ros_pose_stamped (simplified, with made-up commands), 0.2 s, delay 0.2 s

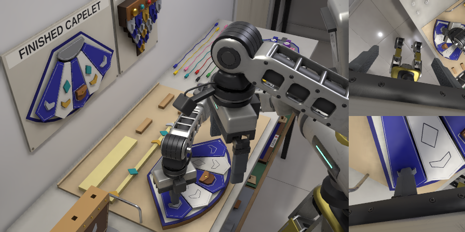R 432 -159 877, 0 0 -100, -98 -18 0, 0. L 393 95 1299, 0 0 -100, 0 -100 0, 110. Base. Camera 587 583 1800, -16 -76 -63, -98 21 0
right_pose: {position: {x: 0.4316, y: -0.1591, z: 0.8773}, orientation: {x: 0.767, y: -0.642, z: 0.001, w: 0.001}}
right_gripper: {position: 0.0000}
left_pose: {position: {x: 0.3926, y: 0.0949, z: 1.2993}, orientation: {x: 1.000, y: 0.000, z: 0.000, w: 0.000}}
left_gripper: {position: 0.1100}
base: {forward: 0.0000, left: 0.0000, turn_left: 0.000}

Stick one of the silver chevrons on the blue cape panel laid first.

right_pose: {position: {x: 0.4327, y: -0.1592, z: 0.8800}, orientation: {x: 0.769, y: -0.639, z: 0.001, w: 0.000}}
right_gripper: {position: 0.0001}
